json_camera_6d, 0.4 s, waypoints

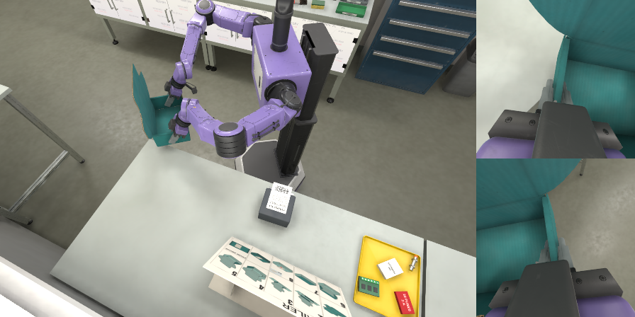R -358 -285 1217, -54 54 64, -24 -83 50, 13. L -304 -89 1100, -54 54 65, -24 -83 50, 13. Base. Camera 958, -2 -51 -86
{"right": {"position": [-0.358, -0.285, 1.217], "rotation": [-0.807, -0.120, -0.578, -0.238, -0.830, 0.504], "gripper": 0.013}, "left": {"position": [-0.304, -0.089, 1.100], "rotation": [-0.811, -0.116, -0.574, -0.237, -0.831, 0.503], "gripper": 0.013}, "base": [0.000, 0.000, 0.000]}

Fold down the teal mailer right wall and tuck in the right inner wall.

{"right": {"position": [-0.357, -0.283, 1.215], "rotation": [-0.807, -0.115, -0.579, -0.244, -0.828, 0.504], "gripper": 0.004}, "left": {"position": [-0.304, -0.088, 1.098], "rotation": [-0.809, -0.110, -0.577, -0.246, -0.829, 0.503], "gripper": 0.004}, "base": [0.000, 0.000, 0.198]}
